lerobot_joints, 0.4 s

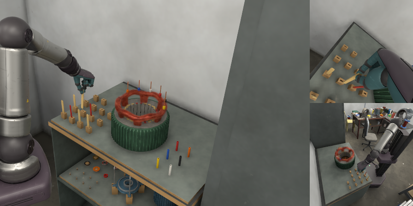R joints -56 18 -5 107 -35 25 55, 403 371 158, 0 0 -100, 91 42 0, 0, tips 15 41 124, 17 53 126, 6 44 67, -10 40 59, -21 40 54. Torso joints 638. Base. Camera 18 -918 951, 43 72 -54, 88 -47 7
{"j1.pos": -55.6, "j2.pos": 17.8, "j3.pos": -5.0, "j4.pos": 107.3, "j5.pos": -34.9, "j6.pos": 25.0, "j7.pos": 54.8, "grip.pos": 0, "thumb_x.pos": 14.8, "thumb_y.pos": 40.6, "thumb_z.pos": 124.3, "index_x.pos": 17.0, "index_y.pos": 53.4, "index_z.pos": 126.0, "middle_x.pos": 6.1, "middle_y.pos": 43.7, "middle_z.pos": 66.8, "ring_x.pos": -9.6, "ring_y.pos": 40.1, "ring_z.pos": 59.1, "little_x.pos": -21.1, "little_y.pos": 39.8, "little_z.pos": 53.8, "t1.pos": 638.4, "forward.pos": 0.0, "left.pos": 0.0, "turn_left.pos": 0.0}

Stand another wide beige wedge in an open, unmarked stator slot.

{"j1.pos": -44.4, "j2.pos": 10.0, "j3.pos": -1.3, "j4.pos": 97.6, "j5.pos": -20.8, "j6.pos": 38.2, "j7.pos": 34.3, "grip.pos": 0, "thumb_x.pos": 16.0, "thumb_y.pos": 51.9, "thumb_z.pos": 120.1, "index_x.pos": 18.3, "index_y.pos": 41.4, "index_z.pos": 121.1, "middle_x.pos": 6.1, "middle_y.pos": 43.7, "middle_z.pos": 63.2, "ring_x.pos": -9.6, "ring_y.pos": 41.2, "ring_z.pos": 56.9, "little_x.pos": -21.2, "little_y.pos": 40.8, "little_z.pos": 51.4, "t1.pos": 638.4, "forward.pos": 0.0, "left.pos": 0.0, "turn_left.pos": 0.0}
